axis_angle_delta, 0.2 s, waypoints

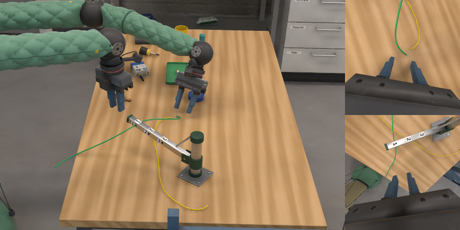R 808 -268 1069, 5 4 -100, 80 -60 2, 25. L 993 35 877, -26 -43 -87, -86 52 0, 44. Camera 1072 -1642 1956, -6 83 -55, 100 8 2

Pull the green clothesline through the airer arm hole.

right position: 0.0 0.0 0.0; rotation: -0.72 -0.67 -0.19 0.1
left position: 0.0 0.0 0.0; rotation: 0.73 0.68 -0.07 0.1
